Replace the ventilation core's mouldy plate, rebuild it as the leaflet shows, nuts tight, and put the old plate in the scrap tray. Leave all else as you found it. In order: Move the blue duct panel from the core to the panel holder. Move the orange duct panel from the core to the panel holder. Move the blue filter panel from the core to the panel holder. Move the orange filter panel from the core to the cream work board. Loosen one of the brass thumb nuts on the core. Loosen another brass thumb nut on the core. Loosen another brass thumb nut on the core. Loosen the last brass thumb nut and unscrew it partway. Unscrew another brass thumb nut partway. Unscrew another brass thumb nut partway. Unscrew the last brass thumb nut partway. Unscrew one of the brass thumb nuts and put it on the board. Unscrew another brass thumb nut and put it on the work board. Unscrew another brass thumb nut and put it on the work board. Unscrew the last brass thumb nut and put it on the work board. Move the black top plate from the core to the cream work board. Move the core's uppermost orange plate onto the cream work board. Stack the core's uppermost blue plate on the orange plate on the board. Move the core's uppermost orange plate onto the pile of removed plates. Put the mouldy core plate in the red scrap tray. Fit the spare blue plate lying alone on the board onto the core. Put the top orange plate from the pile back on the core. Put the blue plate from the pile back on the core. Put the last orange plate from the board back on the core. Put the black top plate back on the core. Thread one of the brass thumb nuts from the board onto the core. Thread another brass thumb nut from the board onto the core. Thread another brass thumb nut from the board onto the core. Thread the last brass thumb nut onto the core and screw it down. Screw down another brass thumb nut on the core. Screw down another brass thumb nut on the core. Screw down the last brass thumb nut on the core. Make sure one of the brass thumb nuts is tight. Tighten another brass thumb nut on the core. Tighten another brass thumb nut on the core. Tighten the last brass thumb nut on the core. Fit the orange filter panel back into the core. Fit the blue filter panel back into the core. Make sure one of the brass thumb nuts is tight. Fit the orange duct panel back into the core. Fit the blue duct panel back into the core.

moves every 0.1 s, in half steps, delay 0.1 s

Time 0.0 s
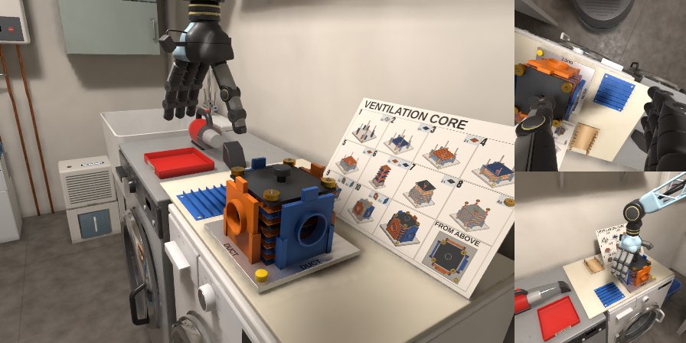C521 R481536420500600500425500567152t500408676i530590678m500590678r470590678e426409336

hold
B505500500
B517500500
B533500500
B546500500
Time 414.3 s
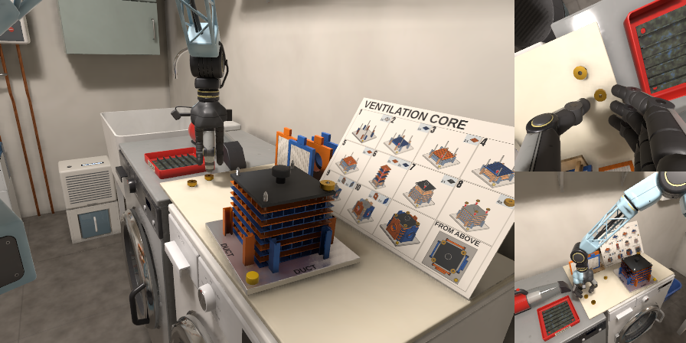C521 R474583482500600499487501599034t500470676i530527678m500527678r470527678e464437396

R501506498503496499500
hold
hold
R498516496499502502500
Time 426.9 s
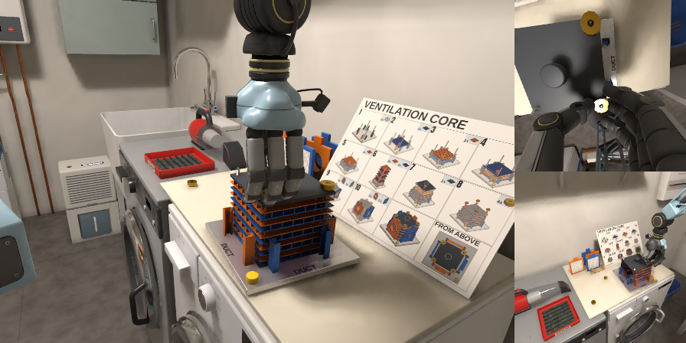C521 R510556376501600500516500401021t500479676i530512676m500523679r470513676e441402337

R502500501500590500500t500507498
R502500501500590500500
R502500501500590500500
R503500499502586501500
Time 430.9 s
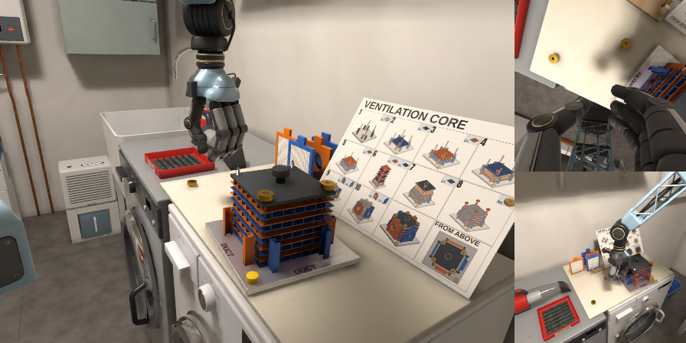C521 R480559436500600499585500448034t500470676i530527678m500528678r470527678e448409359

R460552581500418500500
R461552579502420501500
R462550577502422501500
R464546570503428499500
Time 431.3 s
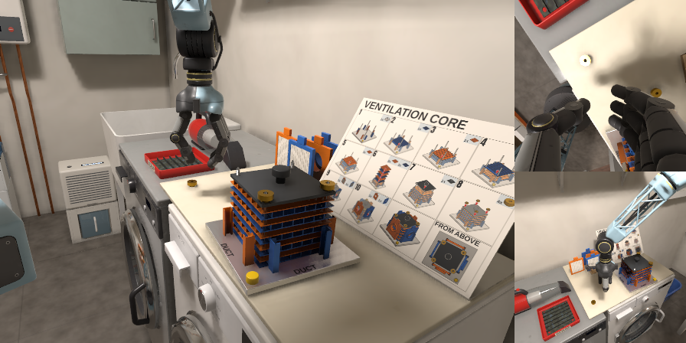C521 R472570453500600499600500507034t500470676i530527678m500528678r470527678e461420371

R469544561501436498500e537552547
R476540549501446498500e535548539
R482536538502456501500e527540534
R489532524502468501500e518530524
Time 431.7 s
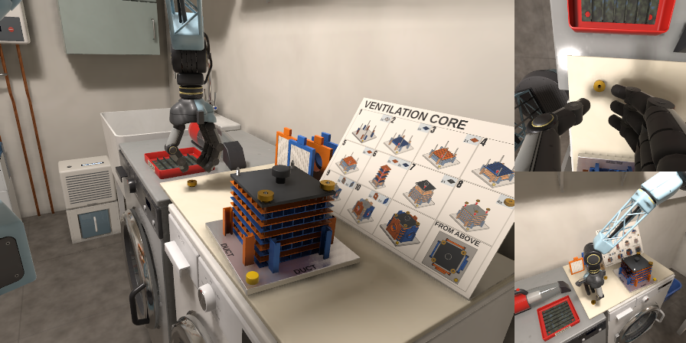C521 R465579467501600499585500553034t500470676i530527678m500528678r470527678e469431382

R495528509500480500500e514522515
R500520500
R501506498503498499500
hold
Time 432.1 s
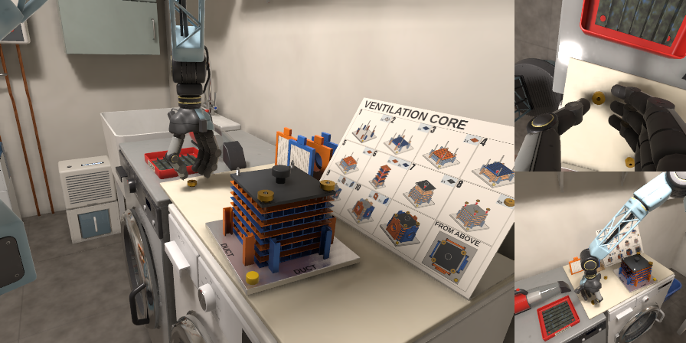C521 R464585470500600499574500567034t500470676i530527678m500528678r470527678e472436387

R500498500500500500500
hold
hold
R493514496
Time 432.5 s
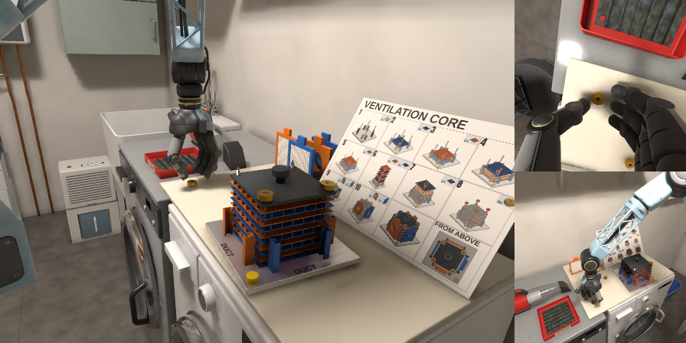C521 R464585470500600500574500567034t500470676i530527678m500528678r470527678e472436387

R490528494
R492534498
R497526501
R500514500
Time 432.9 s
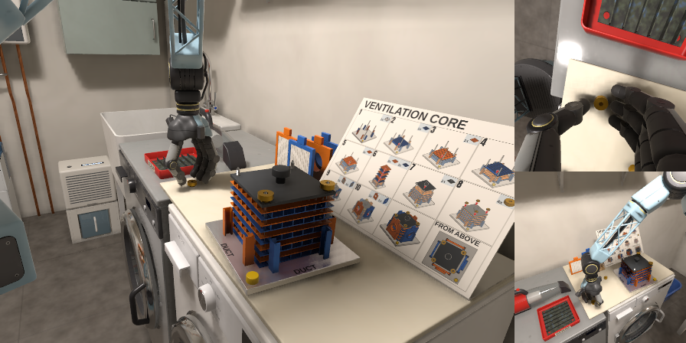C521 R462590469500600500574500567034t500470676i530527678m500528678r470527678e472438389

hold
hold
Rt500503500i500497500m500497500r500497500
Rt500505500i500495500m500493500r500494500
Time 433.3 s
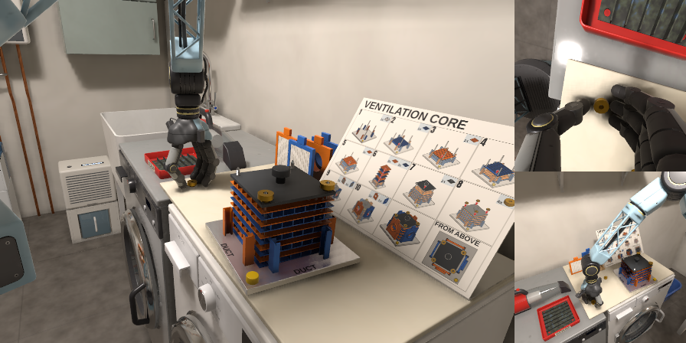C521 R462592469500600500574500567034t500471676i530527678m500528678r470527678e472439390

Rm500490500r500496500
R502502501t500505500i500495500m500499500r500495500
Rt500506500i500495500m500503500r500496500
Rr500496500
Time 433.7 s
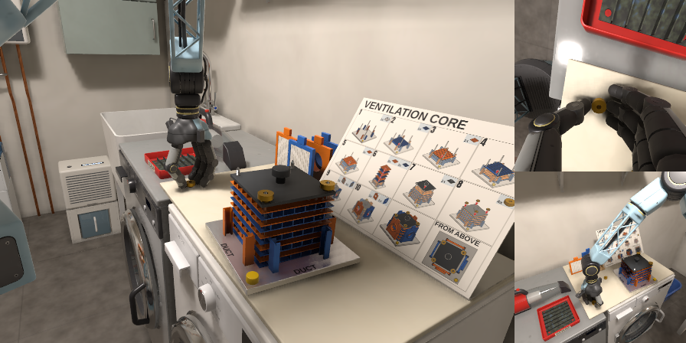C521 R462592469500600500574500567026t500472676i530521678m500522678r470521678e472439390

Rt500507499i500497500r500497500
Rt500503499i500499500m500499500r500501500
Rt500507497i500498499m500496499r500498499
Rt500511497i500496499m500494499r500496499
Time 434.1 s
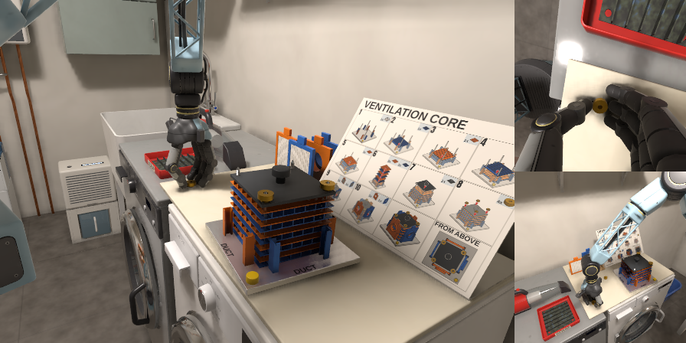C521 R462592469500600499574501567027t500474676i530518678m500524678r470519678e472439390

Rt500513495i500495498m500493498r500494498
Rt500511497r500496499
R502492501500498500500i500497499m500492498r500497499
R502474501500494500500
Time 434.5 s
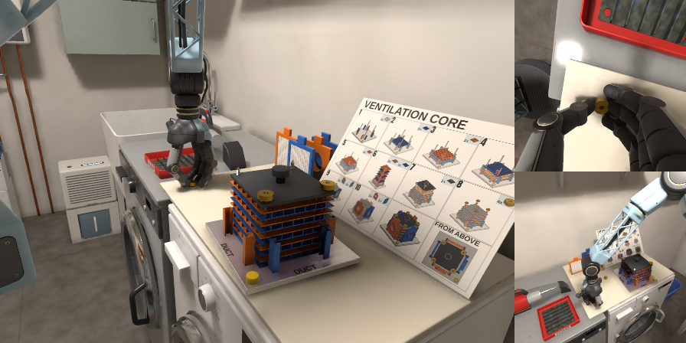C521 R462592469500600500574500567021t500480675i530513676m500524678r470514676e472439390

R505460491501474498500m500489497
R510454478501446498500i500499500m500488497r500499500e523484449
R516456468500428500500
R523460460502420501500
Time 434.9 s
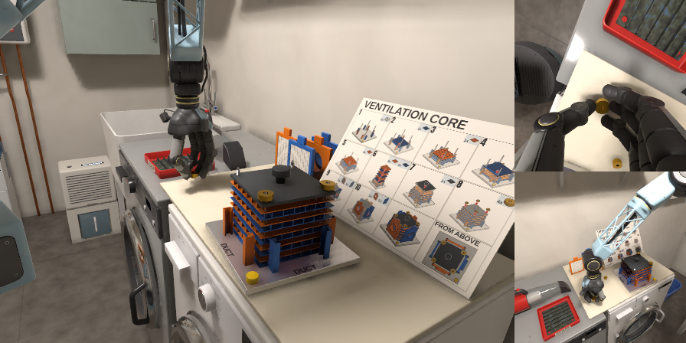C521 R464583467501600501553499585021t500481675i530512676m500525679r470513676e474436384

R522462457502416501500
R522464455500416500500e540500426
R525466457500416500500e542506427
R525468457500418500500e540508426
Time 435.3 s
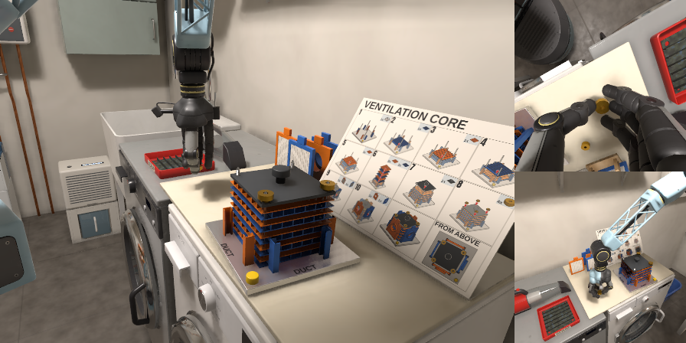C521 R468575457500600502494498600021t500481675i530512676m500525679r470512676e481434369

R523466456500420500500e538512427
R523468456499420502500
R523470456499420502500
R525470457500420500500e534522429
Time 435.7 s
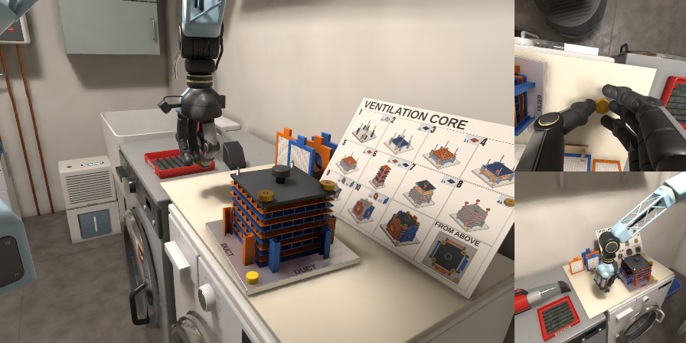C521 R474568448498600503438497578021t500481675i530512676m500525679r470512676e490436352

R523470456500420500500i500499500m500487496r500499500e536528430
R523470456499420502500e535530432
R525470457499420502500e531532435
R524472458499420502500e529534438
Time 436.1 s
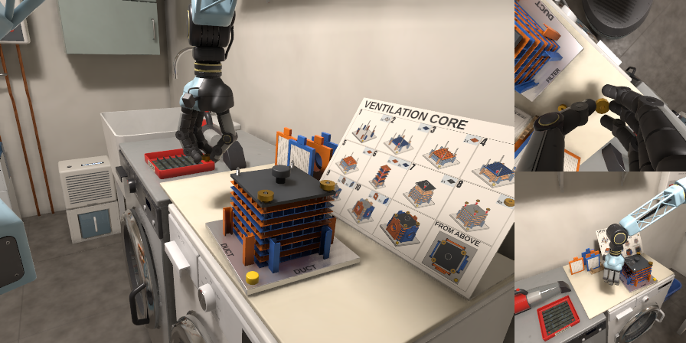C521 R479561439497600502405497530021t500481675i530511676m500525679r470512676e497441337

R523472456499420502500e527536442
R523472456497420501500e526536443
R523472456497420501500t500506498e522536446
R523472456497420501500e520538449
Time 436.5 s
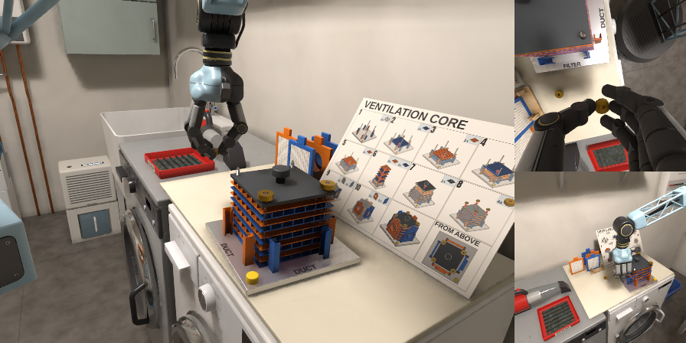C521 R484555429496600499405496470021t500481675i530511676m500525679r470511676e503448323

R523474456497418501500
R523476456497418501500
R523478456497420501500t500506498
R523478453497420501500e514540452
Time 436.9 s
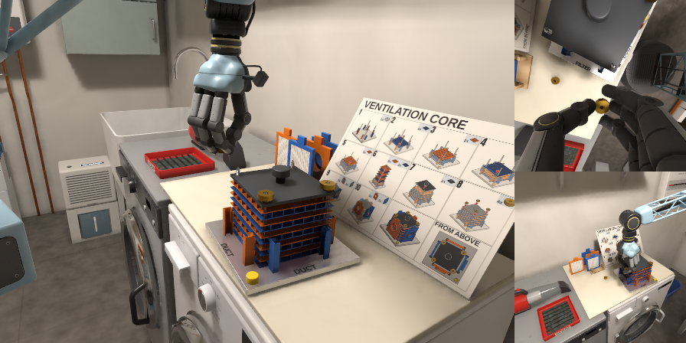C521 R489549419497600496439495421021t500481675i530511676m500525679r470511676e507456311

R524480451497420501500e514544452
R526488451497420501500e513544454
R522494457497430501500t500505498r500501500e511540460
R513500473498456499500e509532480
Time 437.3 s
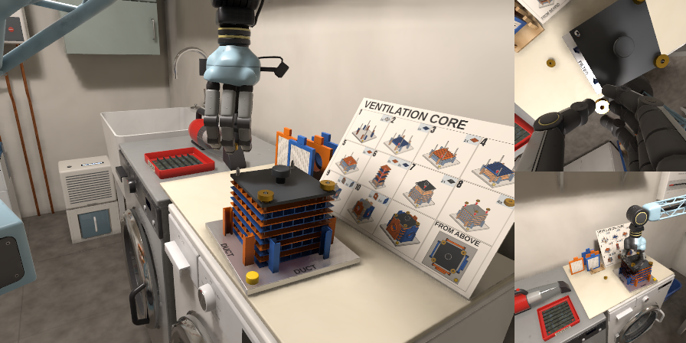C521 R495546409499600494493494400021t500480675i530511676m500525679r470511676e509465300

R506504490498480499500i500501500m500488496e508524493
R502506497498490499500t500507498e511524502
R502504497498492499500t500508498i500499500m500488496r500499500e521548503
R500502496498490499500e532578505
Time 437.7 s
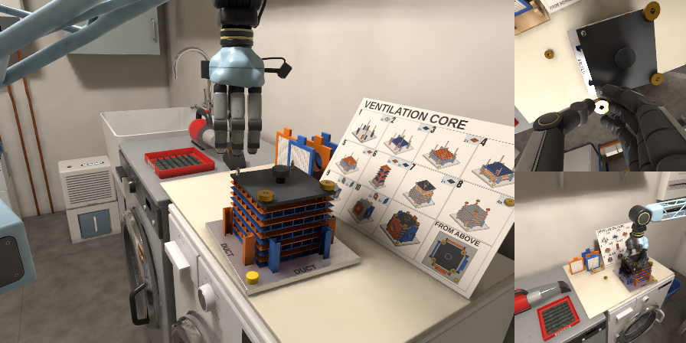C521 R497546406501600494510494401021t500480675i530511676m500524678r470512676e512471296

R502504497499490502500i500499500e535596507
R501504498499490502500m500489496e535606511
R501504498498490499500t500506498i500501501m500490497r500501501e534614522
R500504496498492499500t500505499i500502501e530622529
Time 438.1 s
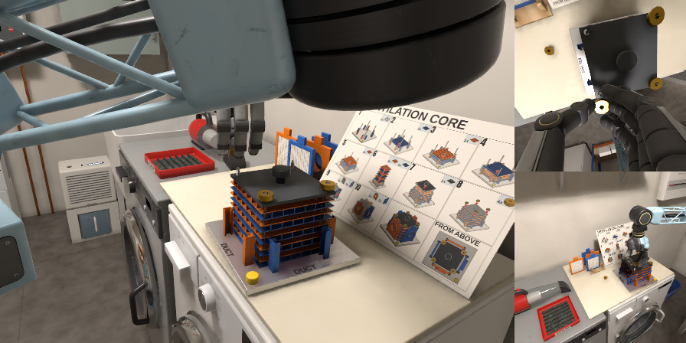C521 R497547405501600494517494402021t500480676i530510676m500524678r470511676e519491297

R502510497498494499500t500504499m500491498r500502501e523612525
R501522498t500503499i500502501m500492498e512570516
R500524500t500503499m500493499r500502501
R498512499t500502499i500502500m500494498
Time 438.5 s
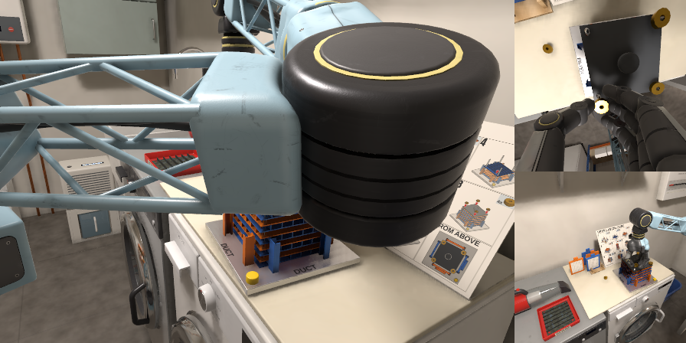C521 R497550405501600494521493402022t500479676i530512677m500524679r470513677e523513302

R500504500t500502499i500502500r500502500
Rt500502499m500495498r500502500
Rm500494498r500501500
Rt500506498i500499500m500493498r500499500
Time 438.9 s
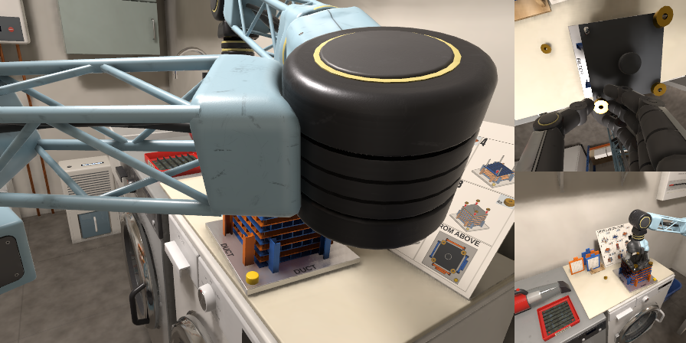C521 R497551405502600493521493402022t500478676i530514677m500523678r470515677e523513302

R501502503501500503500t500509497i500497499m500492498r500497499e502522504
R502502504502500504500e507542508
R502504504502500504500e504548509
R502504504t500506498e503540511
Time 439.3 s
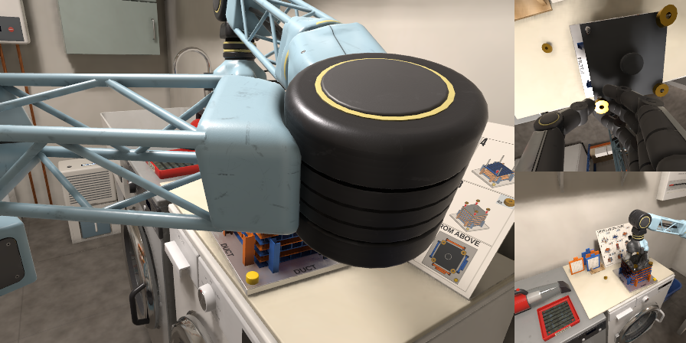C521 R498551405500600494521494402021t500480676i530512677m500524679r470513677e523518303

R501508503t500505498i500501500m500492497r500501500
R502510501500500500500t500504499i500501501m500492498
R500508500t500503499m500493498
R500508500m500492498e500512500
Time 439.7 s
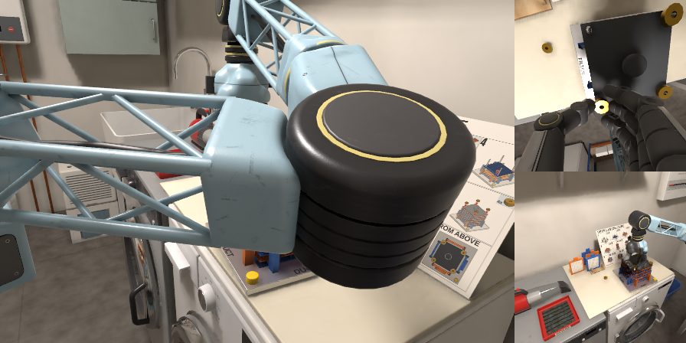C521 R498553406499600495521495402021t500479676i530513677m500524679r470513677e524523304

R500510500m500493498e500516500
R500510500e500514500
R498508499i500501500r500501501e500512500
R499508502t500503499e501516503
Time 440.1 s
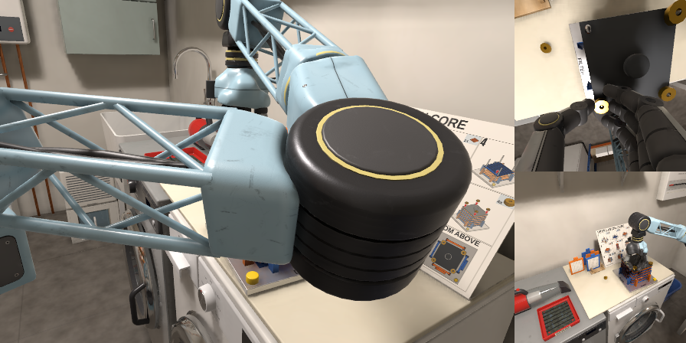C521 R498555406499600495521495402022t500479676i530513677m500524679r470514677e524526304

R500510500
R500508500
R500504500
R500500500
hold
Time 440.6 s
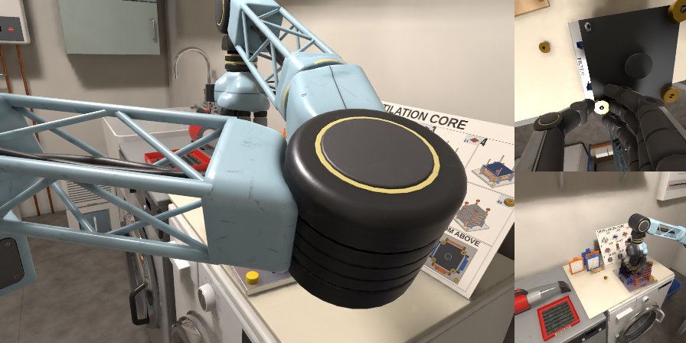C521 R498556406499600495521495402021t500479676i530514677m500524679r470515678e524528304

hold
hold
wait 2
R500500500503520499500m500492498e497462477
R500500500504542500500t500504499e492420458
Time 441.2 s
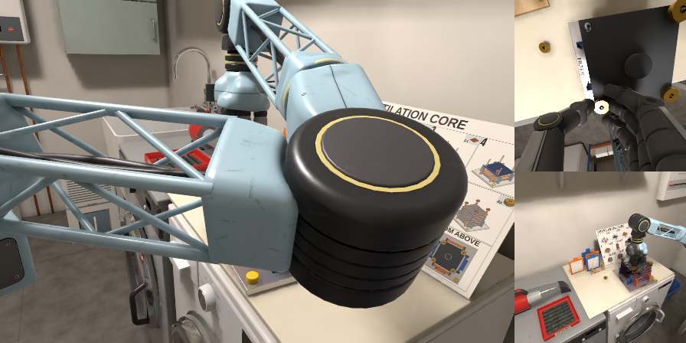C521 R498556406499600495521495402022t500479676i530514677m500524679r470515678e524528304

R499500497505554499500i500499500m500492498r500499500e487410458
R501502498504558498500
R501500498503558499500
R501500498504564500500t500503499m500493498e494488483
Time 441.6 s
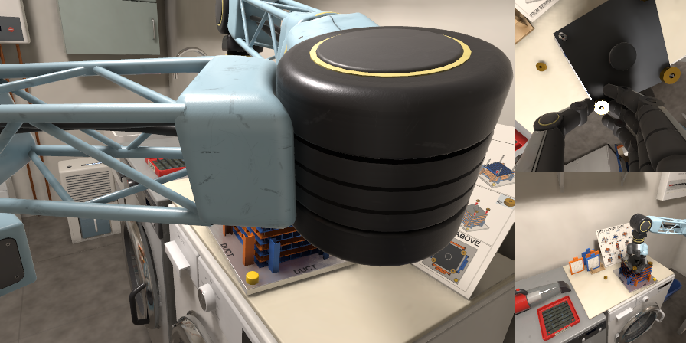C521 R498556405499600497485497401022t500479676i530513677m500524679r470514678e522512297

R501500498504576498500i500501500m500494498r500501500
R501500498502582497500t500502499e494474487
R501500498501584498500m500495499e494478490
R501500498502584501500t500503499m500494499
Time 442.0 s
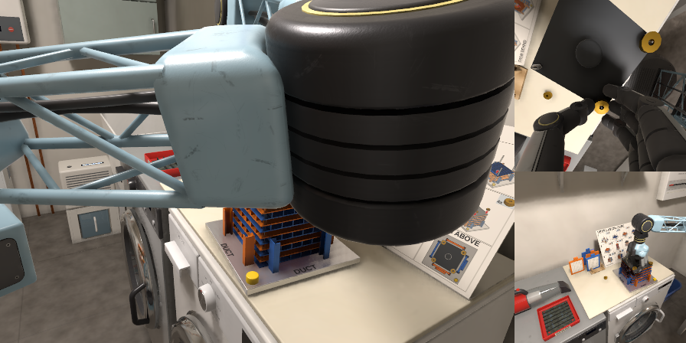C521 R498556405500600499436500423022t500478676i530513677m500524679r470514678e520507294

R499500497500584500500t500505499i500499500m500492498r500499500e493468489
R499500497500582500500t500506498m500491497e493474492
R501500498500582500500r500499499
R499500497500584500500t500505498m500493498e492468491
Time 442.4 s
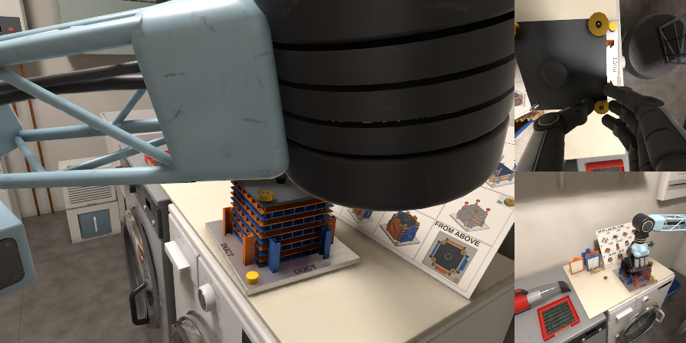C521 R498556404500600500403500475022t500479676i530513677m500524679r470514678e519501292

R498500499500584500500t500503499
R498500499500584500500r500501500e491468492
R498498499500584500500t500504499m500492498r500500501
R498500499500582500500m500491498e490466494
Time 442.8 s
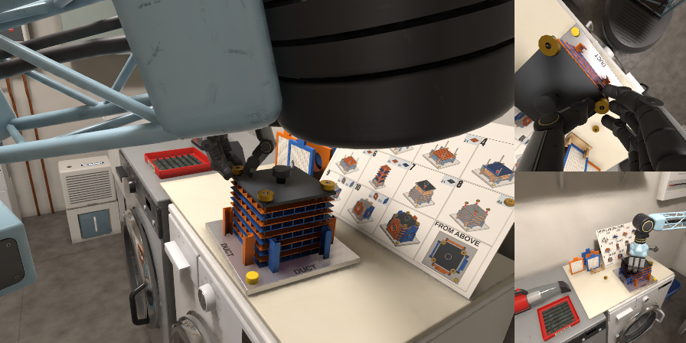C521 R498556404500600500407500536022t500479676i530513677m500524679r470514677e517493290

R498500499500582500500t500505498r500499500
R498500499500584500500t500504499m500493498e489464496
R498500499500584500500t500503499i500501500r500501500
R498500499500584500500m500494498e486462496
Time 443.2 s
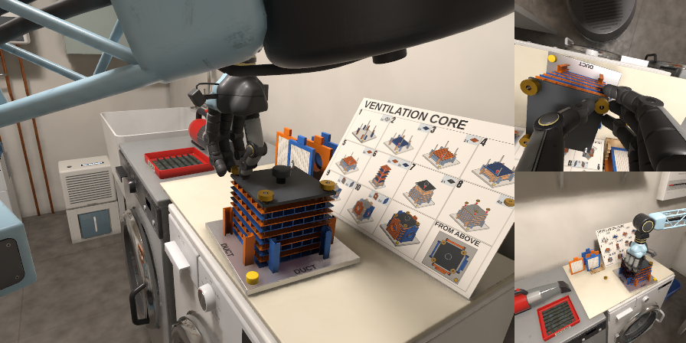C521 R497556404500600500446500584022t500479676i530513677m500524679r470513677e514485290

R497498501500584500500t500502499e487462499
R497500501500586500500
R497500501500586500500t500504499m500492498e483454502
R497498501501586498500t500505499i500499500m500491498r500499500e481458501
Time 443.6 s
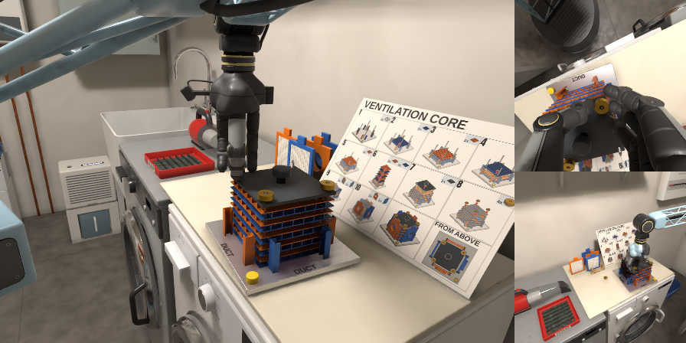C521 R497557404500600500506500600022t500479676i530514677m500524679r470514677e511475290

R499500502500586500500t500506498
R499498502500588500500m500492498e479452504
R499498502500588500500t500504499m500492498
R500500500502588501500t500503499i500501500m500493498r500501500e475452507
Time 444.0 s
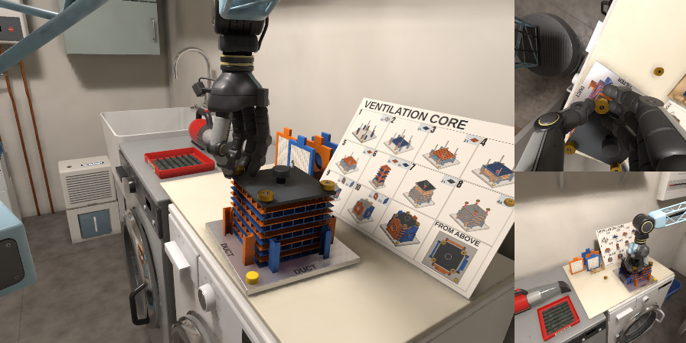C521 R496556405500600500565500576022t500479676i530513677m500524679r470514677e507465292

R499500502502586501500t500502499m500494498e474452508
R499500502500588500500r500502500e472450512
R501498503500590500500t500502499i500501500e469448517
R499498502500590500500t500503499m500493498r500501500e468446516
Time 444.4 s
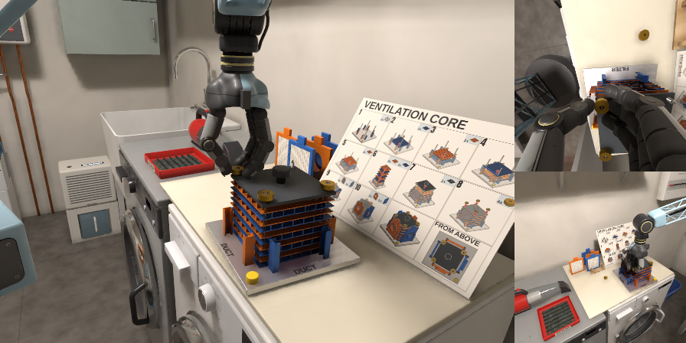C521 R497557405500600500598500521022t500479676i530514677m500524679r470514677e501455294

R500498500500590500500t500505498i500499500m500491498r500498500e466444519
R502500501500592500500t500507497i500498499m500490497r500497499e464444523
R502498501500594500500e461444524
R502498501500594500500t500507498m500492498e457444526
